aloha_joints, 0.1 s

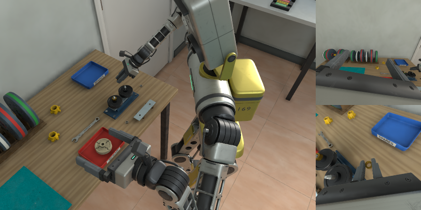R joints 7 85 -43 115 -154 21 53, 428 -361 67, 69 18 -70, 25 -97 0, 19. L joints 24 51 38 130 -91 75 -11, 393 307 500, 84 -53 -7, -53 -81 -24, 110. Torso joints 445. Base. Camera 257 646 1069, -2 -63 -77, -100 4 0
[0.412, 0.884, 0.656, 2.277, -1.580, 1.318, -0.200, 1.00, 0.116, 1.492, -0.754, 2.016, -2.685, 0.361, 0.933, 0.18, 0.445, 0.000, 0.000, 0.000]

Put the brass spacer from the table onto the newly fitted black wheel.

[0.412, 0.884, 0.656, 2.277, -1.580, 1.318, -0.200, 1.00, 0.146, 1.599, -0.739, 2.133, -2.498, 0.337, 0.771, 0.00, 0.445, 0.000, 0.000, 0.000]
